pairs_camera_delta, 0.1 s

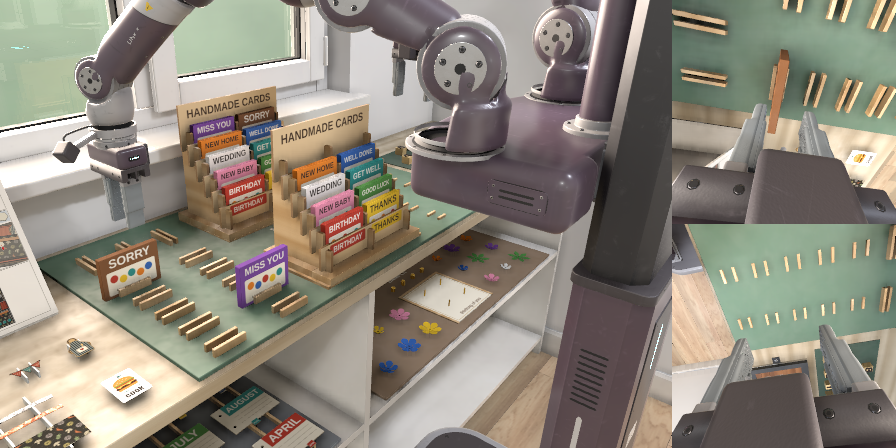R 172 -293 1292, -1 91 42, -76 -28 58, 70. L -341 -14 946, 0 91 41, 76 27 -59, 36. Base. Camera 1289, 1 -91 -42

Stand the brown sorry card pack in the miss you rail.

R: position x=+0 y=+0 z=+0 | L: position x=-11 y=+16 z=+7 rotation rx=+0.0 ry=-0.3 rz=+0.6 | base forward=+0 left=+0 turn_left=+0.0
